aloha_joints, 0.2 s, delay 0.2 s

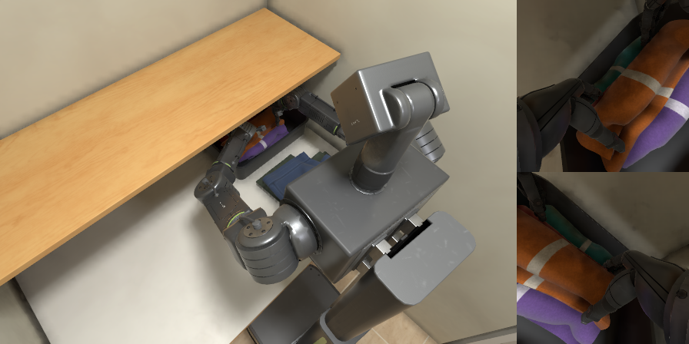R joints 31 23 -22 69 32 -53 4, 632 -248 83, 3 9 -100, 99 11 4, 81, tips 12 -10 103, 18 89 104, 3 90 106, -11 90 102, -24 88 86. L joints 52 -1 -73 54 19 -51 59, 611 -77 83, 3 -9 -100, -99 14 -4, 81, tips 13 10 103, 18 -89 104, 3 -89 105, -10 -90 102, -24 -88 86. Torso joints 841. Base. Camera -81 362 1078, 43 -35 -83, -59 -81 3
[0.915, -0.013, -1.278, 0.945, 0.339, -0.897, 1.033, 1.00, 0.013, 0.010, 0.103, 0.018, -0.089, 0.104, 0.003, -0.089, 0.105, -0.010, -0.090, 0.102, -0.024, -0.088, 0.086, 0.532, 0.407, -0.376, 1.206, 0.564, -0.920, 0.077, 1.00, 0.012, -0.010, 0.103, 0.018, 0.089, 0.104, 0.003, 0.090, 0.106, -0.011, 0.090, 0.102, -0.024, 0.088, 0.086, 0.841, 0.000, 0.000, 0.000]

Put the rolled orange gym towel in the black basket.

[0.883, 0.091, -1.275, 1.237, 0.108, -0.998, 1.205, 1.00, 0.013, 0.011, 0.104, 0.017, -0.089, 0.105, 0.003, -0.089, 0.106, -0.010, -0.091, 0.102, -0.024, -0.088, 0.086, 0.419, 0.461, -0.310, 1.449, 0.523, -0.862, 0.150, 1.00, 0.013, -0.010, 0.103, 0.018, 0.089, 0.104, 0.003, 0.090, 0.105, -0.011, 0.090, 0.102, -0.024, 0.088, 0.086, 0.841, 0.000, 0.000, 0.000]
